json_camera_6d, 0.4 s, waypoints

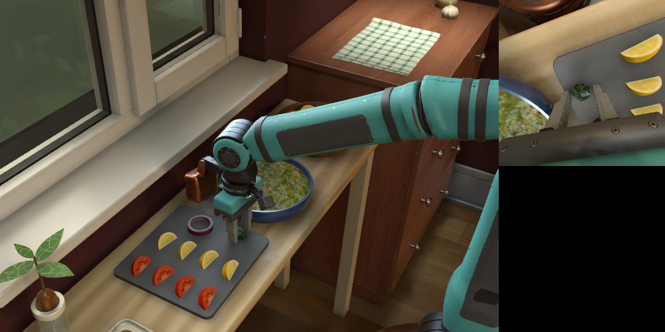R -22 141 1252, 0 81 59, -59 48 -65, 38. Camera 885, 0 -80 -60
{"arm": {"position": [-0.022, 0.141, 1.252], "rotation": [0.811, 0.349, -0.469, -0.585, 0.479, -0.654], "gripper": 0.038}}

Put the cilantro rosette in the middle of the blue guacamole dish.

{"arm": {"position": [-0.022, 0.143, 1.254], "rotation": [0.811, 0.349, -0.469, -0.585, 0.478, -0.655], "gripper": 0.032}}
